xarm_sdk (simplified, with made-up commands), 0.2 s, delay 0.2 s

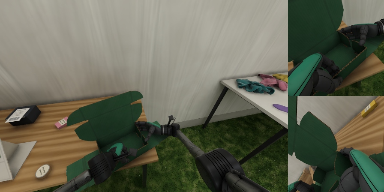R 464 18 841, -54 84 1, 84 53 -12, 96, tips 26 -25 115, 21 120 116, 4 120 117, -13 120 113, -27 111 97. L 332 73 835, -2 -31 -95, -97 -22 9, 1, tips 19 -37 123, 22 -55 125, 5 -51 124, -12 -46 120, -27 -51 109. Base. Head -2 36. Camera 105 -3 1398, 78 -3 -62, -3 -100 0
right.set_servo_cartesian([463.6, 17.9, 840.5, -83.0, -83.1, 25.4])
right.set_gripper_position(850)
right.move_thumb(26.0, -25.2, 115.0)
right.move_index(21.2, 119.5, 116.2)
right.move_middle(3.9, 119.7, 117.0)
right.move_ring(-12.5, 119.7, 113.2)
right.move_little(-27.0, 111.1, 97.5)
left.set_servo_cartesian([332.5, 73.3, 835.3, 174.7, -17.2, -75.8])
left.set_gripper_position(7)
left.move_thumb(18.6, -37.1, 123.0)
left.move_index(22.4, -54.8, 125.0)
left.move_middle(5.5, -50.9, 124.1)
left.move_ring(-12.4, -45.5, 120.1)
left.move_little(-27.2, -51.3, 109.1)
base.move(0.0, 0.0, 0.0)
head.move(-1.9, 36.0)

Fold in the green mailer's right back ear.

right.set_servo_cartesian([458.7, 15.7, 837.1, -71.1, -83.5, 14.2])
right.move_thumb(15.2, -25.2, 114.6)
right.move_index(21.2, 118.3, 116.8)
right.move_middle(3.8, 119.2, 116.5)
right.move_ring(-12.5, 120.7, 113.2)
right.move_little(-27.8, 111.1, 97.6)
left.set_servo_cartesian([331.5, 75.0, 854.8, 174.4, -17.1, -75.7])
left.set_gripper_position(219)
left.move_thumb(16.0, -27.0, 124.0)
left.move_index(22.2, -68.2, 125.0)
left.move_middle(5.2, -67.5, 125.2)
left.move_ring(-13.0, -62.9, 121.1)
left.move_little(-27.1, -64.6, 109.1)
base.move(-0.1, 0.1, 0.0)
